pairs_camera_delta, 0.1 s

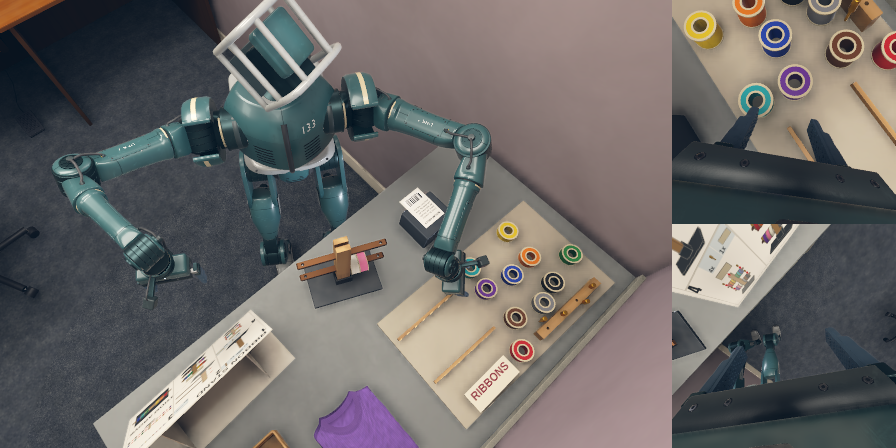R -384 143 1095, 1 41 91, -98 17 -6, 110. L 355 154 1242, 51 30 80, -11 95 -28, 69. Base. Camera 1274, -1 -41 -91

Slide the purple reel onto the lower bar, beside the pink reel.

R: position x=+0 y=+0 z=+0 | L: position x=+21 y=+3 z=+0 rotation rx=-4.2 ry=+8.1 rz=+3.0 | base forward=+0 left=+0 turn_left=+0.0
